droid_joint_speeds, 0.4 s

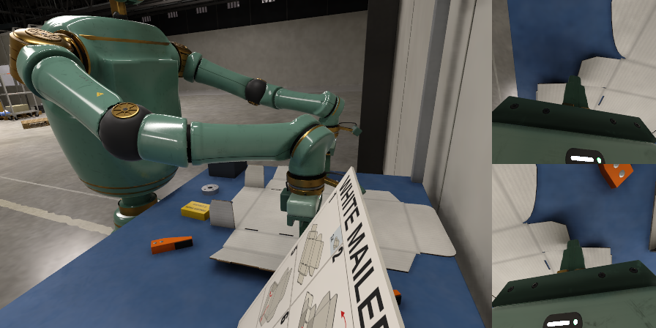R joints 71 20 -67 54 93 -103 62, 605 -208 43, 0 -1 -100, -1 -100 1, 0. L joints 70 19 -66 53 93 -103 61, 605 202 42, 0 0 -100, 0 -100 0, 0. Torso joints 319. Base. Camera 677 -672 377, -35 88 -33, 93 35 -6

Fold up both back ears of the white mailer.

[-0.07, -0.07, 0.00, -0.19, -0.13, 0.19, -0.18, 1.00, -0.07, -0.07, 0.00, -0.20, -0.13, 0.19, -0.19, 1.00, 0.000, 0.000, 0.000, 0.000]
